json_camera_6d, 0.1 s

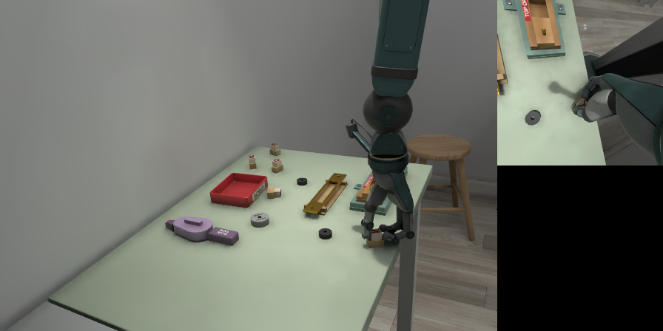R 217 125 805, -49 83 26, 86 42 28, 10, tips 17 48 122, 23 72 99, 4 75 103. Base. Camera 473, -10 -92 -39
{"arm": {"position": [0.217, 0.125, 0.805], "rotation": [-0.124, -0.362, 0.924, 0.864, 0.419, 0.280], "gripper": 0.010, "thumb": [0.017, 0.048, 0.122], "index": [0.023, 0.072, 0.099], "middle": [0.004, 0.075, 0.103]}, "base": [0.000, 0.000, 0.000]}

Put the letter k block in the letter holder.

{"arm": {"position": [0.215, 0.100, 0.795], "rotation": [-0.128, -0.361, 0.924, 0.863, 0.418, 0.283], "gripper": 0.000, "thumb": [0.018, 0.060, 0.115], "index": [0.023, 0.071, 0.099], "middle": [0.005, 0.073, 0.104]}, "base": [0.000, 0.000, 0.000]}
